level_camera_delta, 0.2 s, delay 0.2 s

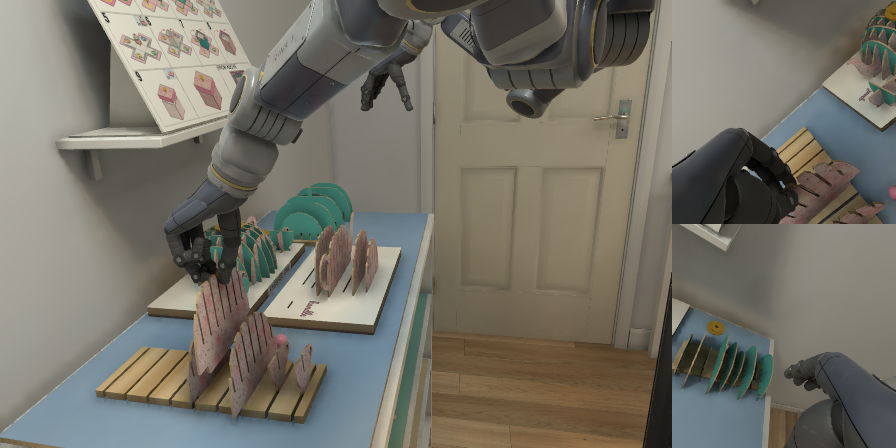R 112 120 1208, 0 100 0, -82 0 57, 96, tips 15 -12 123, 21 106 124, 4 106 125, -13 107 122, -28 104 102. L -167 260 594, 5 100 -1, 94 -5 -34, 0, tips 16 -42 124, 21 -56 124, 4 -53 122, -10 -40 66, -21 -39 60. Base. Camera 436, -2 32 95, 100 6 0

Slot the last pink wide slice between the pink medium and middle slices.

R500500500500500500500 L501452501500500500500t502486494i500506498m500506497r500500500l500500500 B500500500
